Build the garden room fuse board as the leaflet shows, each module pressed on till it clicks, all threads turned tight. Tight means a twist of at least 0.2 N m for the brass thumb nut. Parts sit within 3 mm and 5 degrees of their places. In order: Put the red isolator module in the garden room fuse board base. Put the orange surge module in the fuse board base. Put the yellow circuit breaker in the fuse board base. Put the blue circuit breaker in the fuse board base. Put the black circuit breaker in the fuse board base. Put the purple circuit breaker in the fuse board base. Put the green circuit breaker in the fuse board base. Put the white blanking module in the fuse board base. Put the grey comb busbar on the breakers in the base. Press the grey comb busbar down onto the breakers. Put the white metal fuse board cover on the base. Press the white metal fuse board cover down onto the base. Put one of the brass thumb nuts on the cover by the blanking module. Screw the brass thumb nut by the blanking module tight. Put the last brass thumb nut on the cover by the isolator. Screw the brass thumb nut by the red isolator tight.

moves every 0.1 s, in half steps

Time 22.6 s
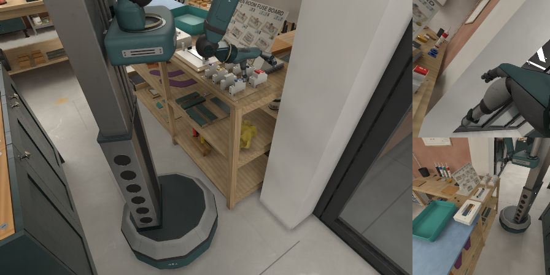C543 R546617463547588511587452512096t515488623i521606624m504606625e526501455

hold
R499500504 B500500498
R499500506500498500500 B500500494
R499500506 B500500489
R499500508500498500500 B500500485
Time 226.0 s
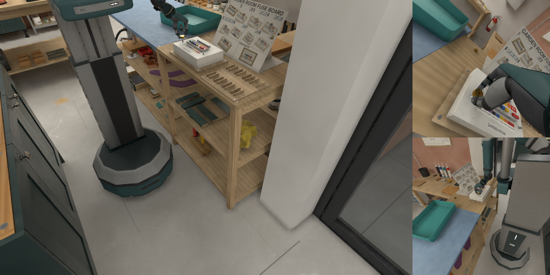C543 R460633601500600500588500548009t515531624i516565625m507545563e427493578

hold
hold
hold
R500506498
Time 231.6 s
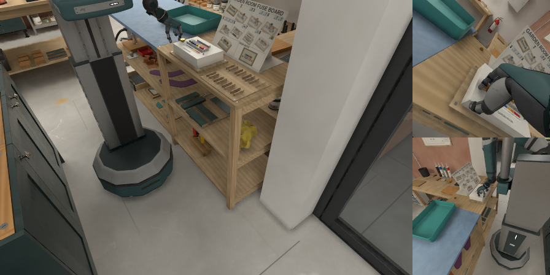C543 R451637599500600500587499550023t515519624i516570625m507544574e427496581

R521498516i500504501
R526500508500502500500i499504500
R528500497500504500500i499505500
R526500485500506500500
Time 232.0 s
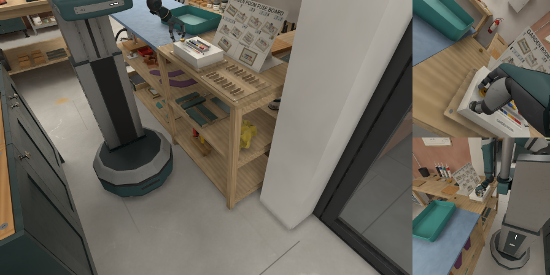C543 R455637601501600500587499550024t515519624i516572625m507544574e427496581

R517500472500508500500i498504500
R506500466500508500500
R494500467500508500500
R484500470i500496500
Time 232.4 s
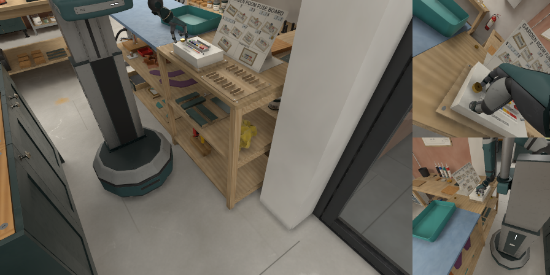C543 R458636596501600500589499545028t515519624i514580625m507544574e429496577

R476500480i500494500
R470500489500498500500i501492500
R468502502500496500500i502490500
R470502514500492500500i503488500
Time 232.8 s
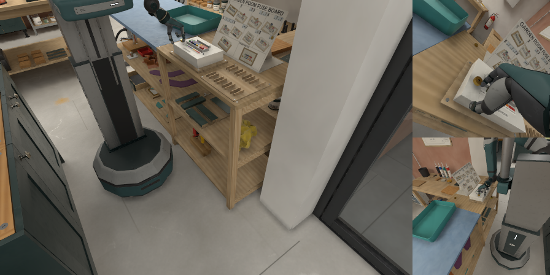C543 R454636593501600501589499545029t515519624i513581626m507544574e429496577

R475502529498490502500i503488499
R481502542498488502500i503490499
R499502541
R511500526500494500500i500501500
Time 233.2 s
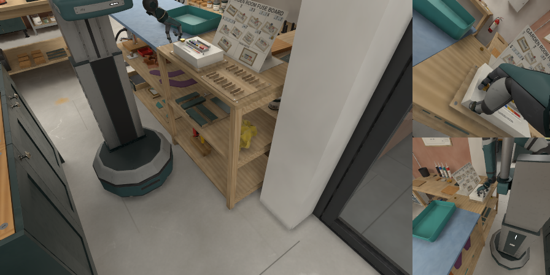C543 R451637599500600500587500550023t515519624i516568625m507543574e427496581

R521498514500498500500i499505500
R524498508500502500500
R526500497500506500500i499505501
R526500485500506500500i499506501
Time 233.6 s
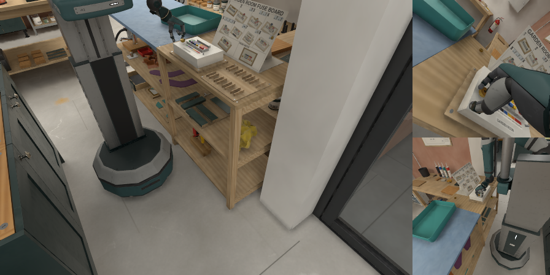C543 R455637601500600500587500550023t515519624i516570625m507544574e427496581

R518500485i498506501
hold
R501500494500502500500
R499500496i499498500
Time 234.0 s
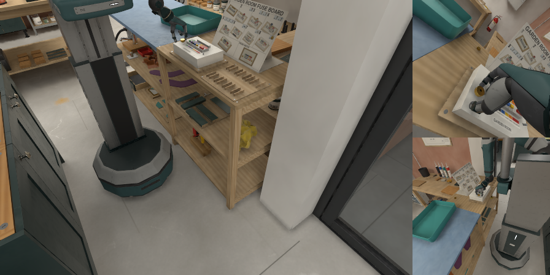C543 R458637600500600500588500548027t515519624i515578626m507544574e428496579

R499500494
R499500486500504500500i500496499
R500500476500506500500
R493500473500506500500i501494499
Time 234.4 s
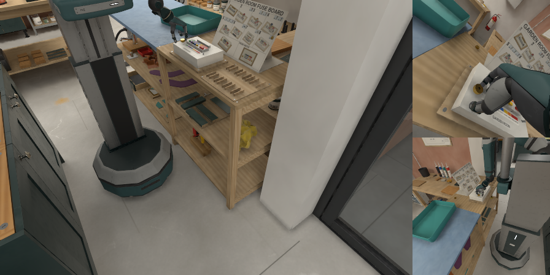C543 R458637598500600500589500546028t515519624i514579626m507544574e429496578

R485500474
R474500480i501492500
R470500489500498500500i502491499
R468500504500496500500i502490499
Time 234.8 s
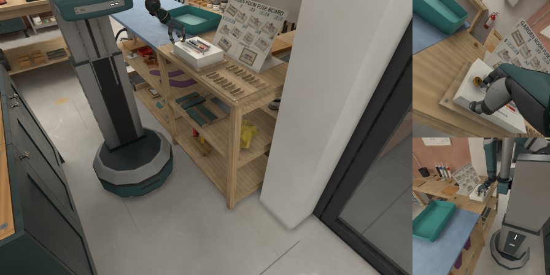C543 R454637593500600500590500544027t515519624i513577625m507544574e429496577

R473500517500492500500i503491499
R481502528500490500500i502496500
R491502530500492500500i500501501
R505500528500494500500i499505501
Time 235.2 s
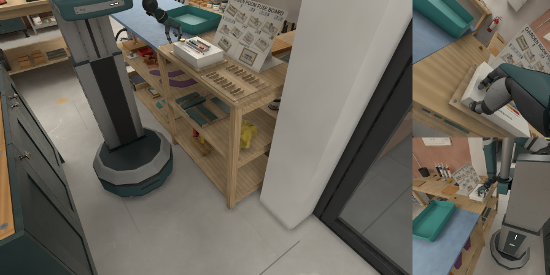C543 R450637598500600500587499549023t515519624i516569625m507544574e428496580

R513498524500496500500
R521498516
R528500507500502500500i499505500
R528500495500506500500
